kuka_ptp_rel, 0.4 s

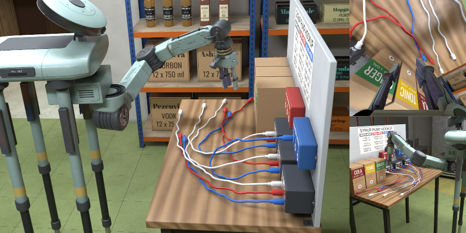R joints -73 107 65 94 -99 -106 -67, 701 219 204, 18 11 -98, -67 75 -3, 40. Torso joints 608. Base. Camera 581 -1541 889, -6 90 -42, 100 5 -5

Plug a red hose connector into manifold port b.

PTP_REL {A1 -2.67, A2 -2.29, A3 5.16, A4 -7.59, A5 4.80, A6 3.62, A7 5.26}
